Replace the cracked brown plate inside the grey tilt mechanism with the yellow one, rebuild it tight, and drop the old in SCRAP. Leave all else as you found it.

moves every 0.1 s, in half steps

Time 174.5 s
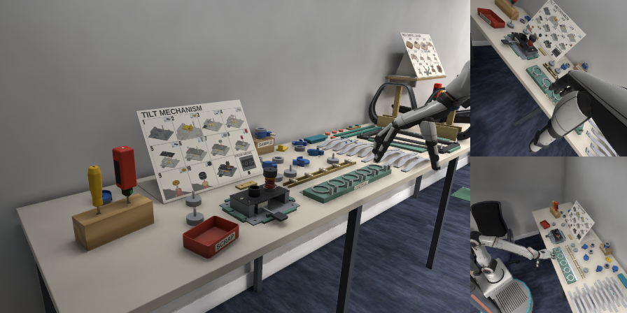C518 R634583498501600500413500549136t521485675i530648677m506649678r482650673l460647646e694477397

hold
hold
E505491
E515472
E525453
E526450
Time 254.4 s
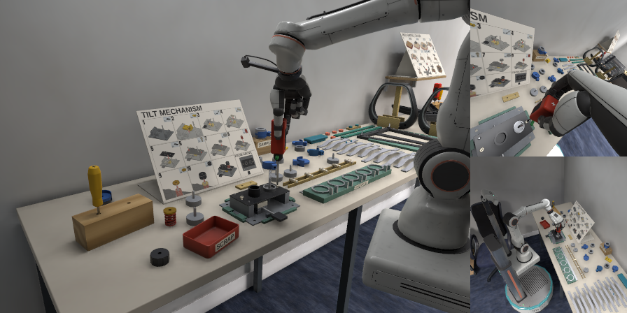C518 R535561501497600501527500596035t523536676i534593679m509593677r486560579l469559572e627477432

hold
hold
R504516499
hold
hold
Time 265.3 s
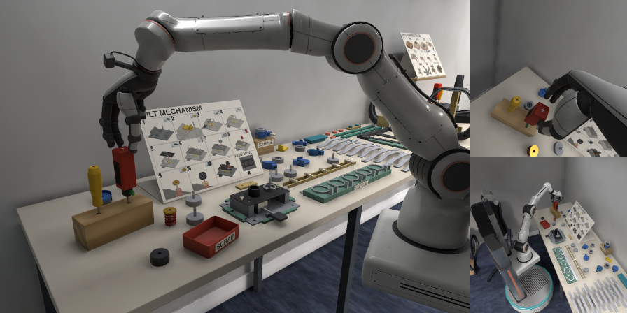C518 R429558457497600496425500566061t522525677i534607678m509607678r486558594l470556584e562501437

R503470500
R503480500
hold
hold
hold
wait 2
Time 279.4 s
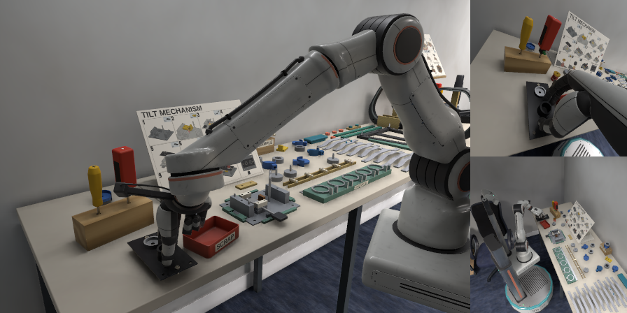C518 R463606411483598506485491598047t521531676i534600678m509599678r486558589l469556580e568499411

R501480502r500500503l501500502
R501474502t500502500r500500503l500500502
R501474502t500504500r500500503l500500502
R503478500r500499502l500500502
R503484500r500499502l501500502
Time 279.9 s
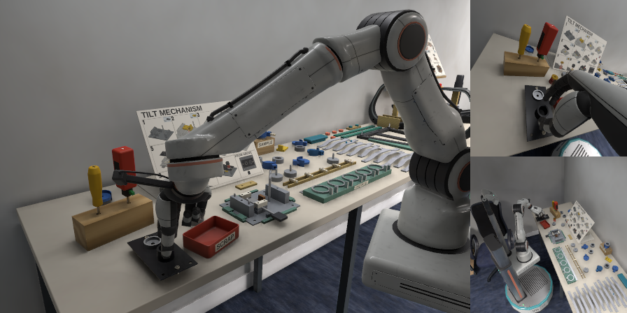C518 R464601411483598506485491598045t521534676i534600678m509599678r486558593l469556583e570498412

hold
Rl501499501
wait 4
Ri499500500
Rt500495502i499507502m499495497
Rt500480503i496523503m498477481
Rt500465502i494536501m499463454
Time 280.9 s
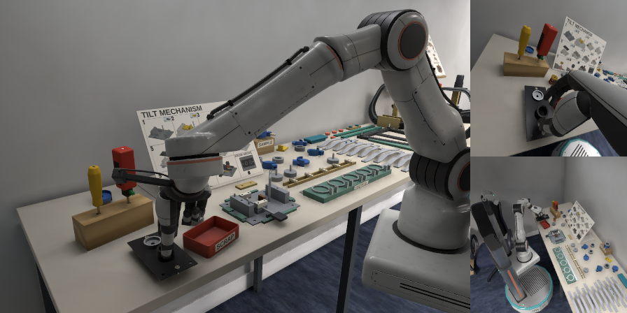C518 R463600411483598506485491598052t521527678i533609680m508590671r486557594l470555585e570497412

Rt501463498i493537497m500473446
Rt501470495i492525495m501488457
Rt500484496i493512496m501498474
Ri496504498
Rm501500494
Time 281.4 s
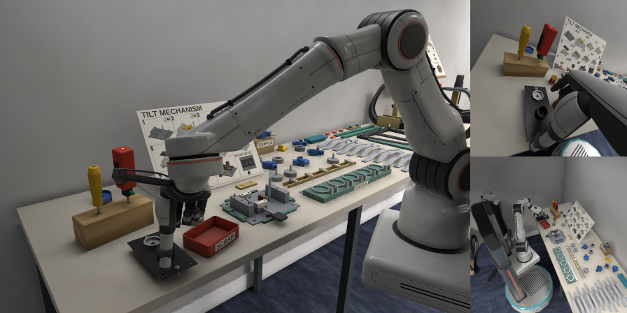C518 R463600411483598506485491598099t521485675i521648676m508562608r486557594l470555585e570497412

Rt500507502i500493502
R501492502t500513502i500486502m500500499
R501486502500498500500t500516501i500482501
R507482505500496497500t500512500i500487500
R513480513500494497500t500509500i500489500
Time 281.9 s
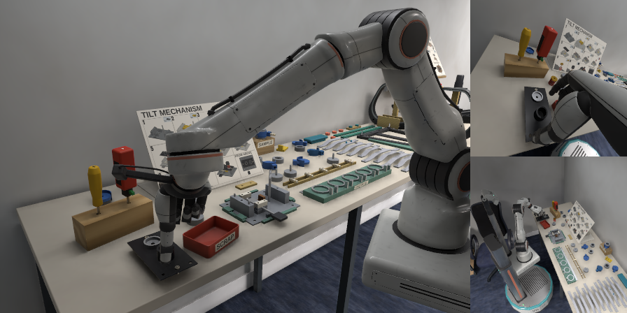C518 R464598411484598506483491598073t521501677i522629678m509562606r486557594l470555585e571497412

R519482523500494497500t500511500i500488500
R527486530501494494500t500512500i500487500
R532492536502492493500t500510500i500488495
R535498541503492495500t500509499i500488486
R537502542503492495500t500509495i501488480
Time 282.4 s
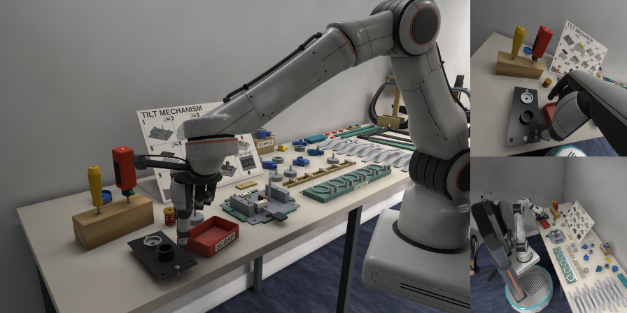C518 R471596419488599506476491597048t521516677i522608672m509562606r486557594l470555585e578491417

R537500542501492494500t500510488i502489485
R537500542501494494500t501510483i502490493
R538502544503494495500t500504489i501490498
R537502542503492495500t501506489
R537500542503492495500t502509494i501495500
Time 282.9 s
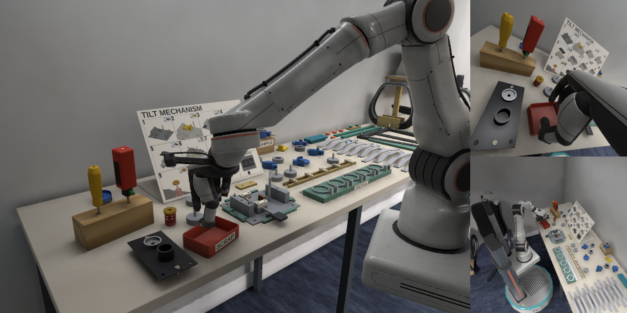C518 R481597431492599507468491594026t522530659i524592657m509561605r486557594l470555585e586485423

R537500542503492495500t502511496i501495500
R537502542502494493500t501509499
R537502542502494493500t501504500
R537502542503492495500
R537500542503492495500t500502500
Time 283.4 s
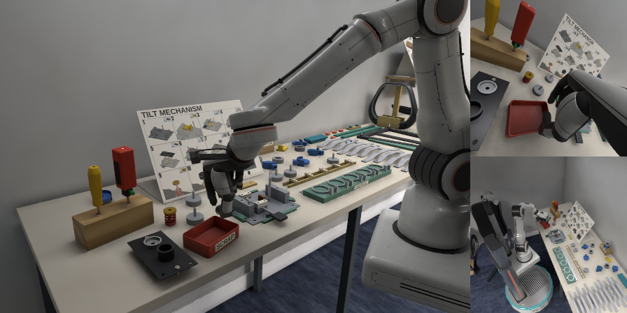C518 R491598442497600509461491592012t525541655i525588657m509561605r486557594l470555585e595482428

R537500542503494495500t500503500
R537502542503494495500t500504500
R537502542503492495500t500502499i500497499m500501500r500500499
R537500542505492496500i500499500r500500499
R538500544505492496500t500502499i500497499
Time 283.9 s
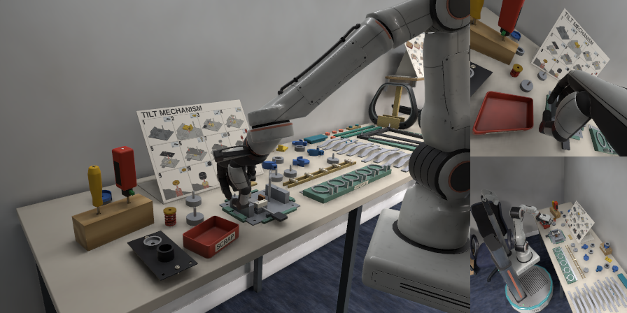C518 R500599454501599512454490588008t525545654i525586656m509562605r486557593l470555584e603479431

R537502542503492495500t501507497i501493497m500500496r500501496l500501497
R537502542503494495500t500501500i500501500m500500501r500500501l500501500
R537502542503494495500m500500501l500500501
R537502542505492496500t499497502i499504502
R537502542505492496500
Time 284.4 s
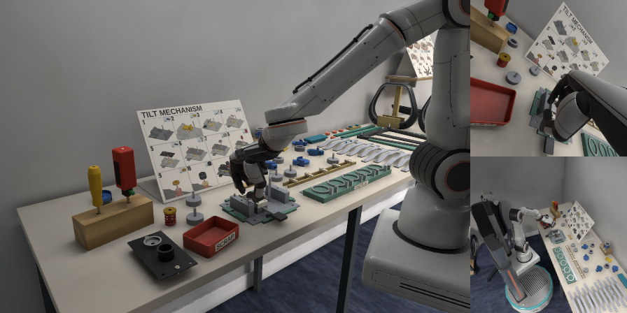C518 R510600465505599515447490584007t525547654i525587656m509562605r486557594l469555585e612478434

R538502541503492495500
R535502541505492493500
R535504541506494495500
R530510535505494496500
R525518528505494496500
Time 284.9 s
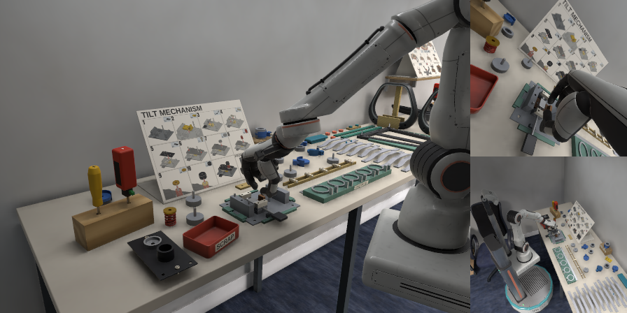C518 R520601476508598519440490580007t524546655i525587657m509562605r486557594l469555585e619477434

R517526517503494497500
R509530508503496497500
R505524503
R501516502
R501508502500498500500
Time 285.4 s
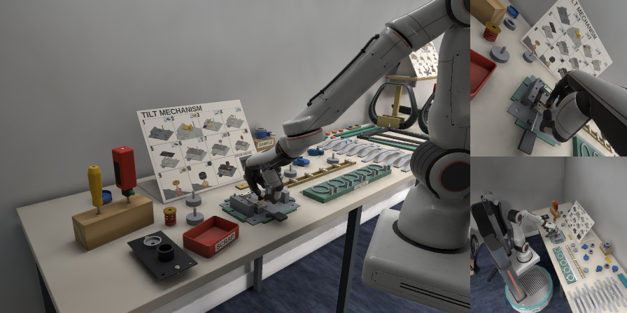C518 R522608479510597521438490578007t524546655i525587657m509562605r486557594l469555585e615478435

hold
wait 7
R500498500
hold
hold
R500502500
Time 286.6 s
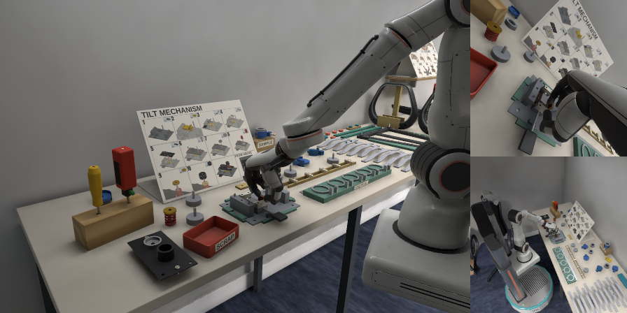C518 R522608479510597521437490577007t524546655i525587657m509562605r486557594l469555585e615478435

R500504500501500502500
R500508500503500500500
R501514502
R500516503
R501514502500502500500
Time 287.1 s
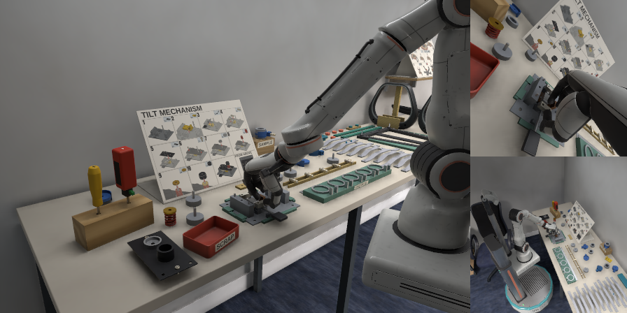C518 R521611479510597522437489577007t524546655i525587657m509562605r486557594l469555585e612478435

R500510500
R500508500
hold
hold
hold
Rt500504500i500498501
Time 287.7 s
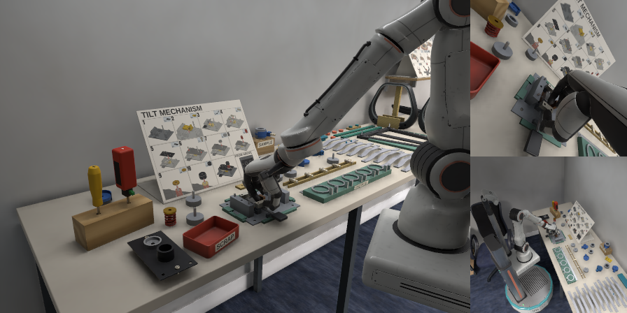C518 R521613479510597522438488578007t524546655i525586656m509562605r486557594l469555585e610478435

Rt500507500i500496501
Rt500506500i500495500
Rt500499500i500495500
Ri501495500
Rt500500499i500499500r500500499
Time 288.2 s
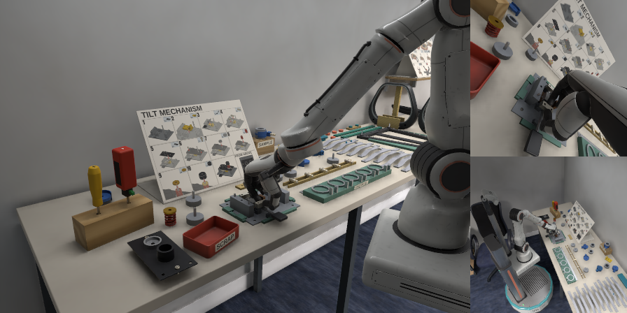C518 R521613479510597522438488577002t524548655i526581657m509562605r486557594l469555585e610478435

Rt501505498i500498499m500500497r500501497l501501497
Rm500500495r500500496l501501496
Rt501505498i501498499r500500496
R503498500m500500495r500500496l501501496
R503496500m500500496r500500496
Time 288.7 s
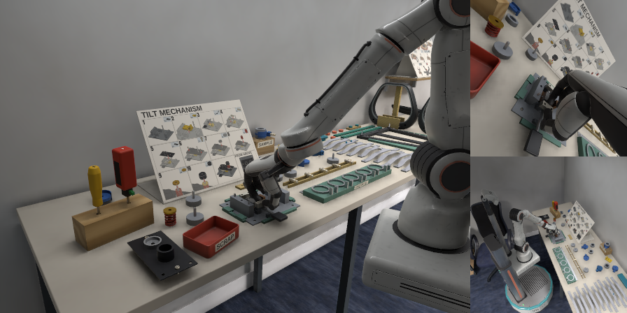C518 R521612479510597522438489578000t524550654i526581656m509562598r486557588l470557579e610478435

R501492502i500497499m500500496r500501496l500501497
R501490502m500500496r500501496l500501497
R501488502m500500496r500501496l500501497
R500488500
R500492500m500501498r499502498l500501498
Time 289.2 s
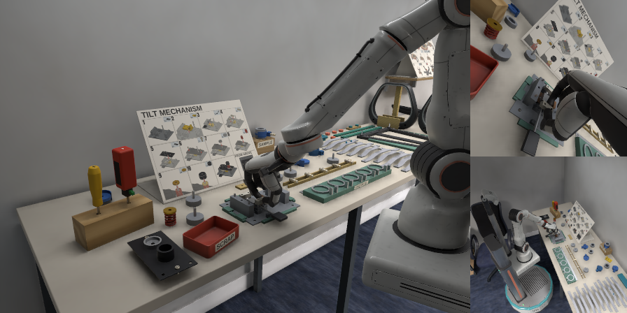C518 R521610479510597522438489578000t524550654i526581657m509562593r486558583l470558575e612478435

R500494500
R501496502
hold
hold
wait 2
R500490500
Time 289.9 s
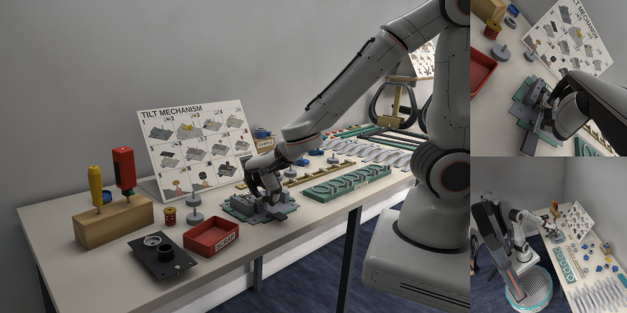C518 R521609479510597522438489577001t524550654i526581657m509563592r486560582l469559574e612478435

R500482500500504500500
R494468502500508500500
R484462505500512500500
R465460508500518500500
R446468510501522502500
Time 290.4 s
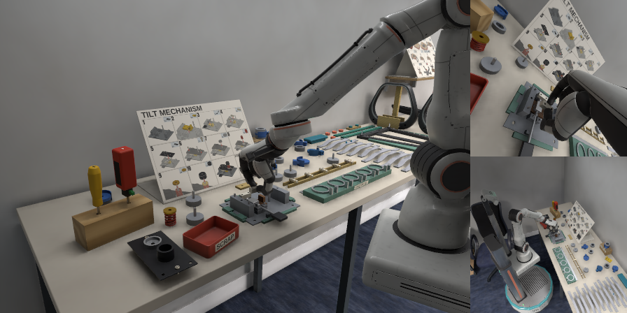C518 R516601480512597521447488584001t524550654i526581657m509563592r486560582l469559574e612478435

R425482512503522500500
R412494515502522499500
R404502518500524500500
R405506520501524502500
R420518516503524503500
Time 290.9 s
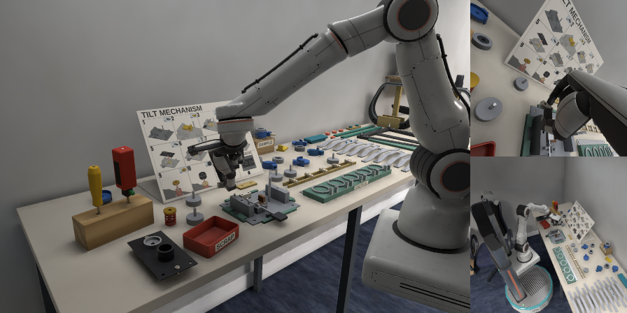C518 R492600484516597518467488594001t524550654i526581657m509563592r486560582l469559574e586485436

R435532512503522503500
R456548510503520503500
R475558507503518503500
R491560505501516502500
R498552501501510502500
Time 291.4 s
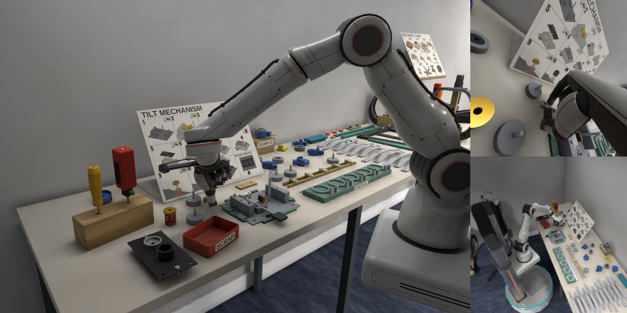C518 R483614486519597516485486598001t524550654i526581657m509563592r486560582l469559574e566497438

R503536500501504502500
R503522500
R501508502
R501504502
Rt501503500i501496498m500500499r500501499
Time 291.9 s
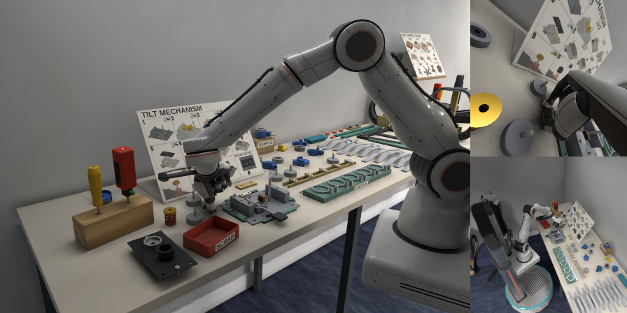C518 R482619486519597517486486598000t524550654i526581657m509563592r486560582l469559574e563500438

hold
hold
R504502502500502500500
hold
R503502500500500500500
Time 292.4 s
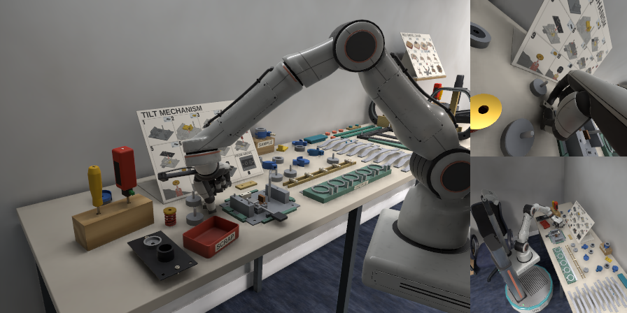C518 R482619486518597516487486598000t524550654i526581656m509563591r486560581l469559574e563500438

hold
hold
R504500502t500501500i500498499
R504498502t500499500i500499500
Ri500501500
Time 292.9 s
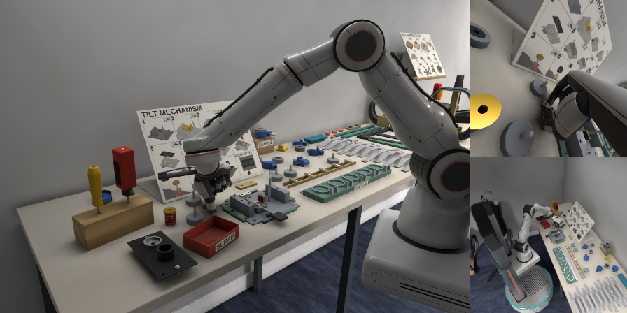C518 R483619486518597516487486598002t524550654i526582657m509563591r486560581l469559574e563500438

Rt500498500i500502500
Rt500498500i500503500
Rt500497500i500503500
R503496500t500497500
R503492500t500497501
R503486500i499501500m500499503r500499502l500499502
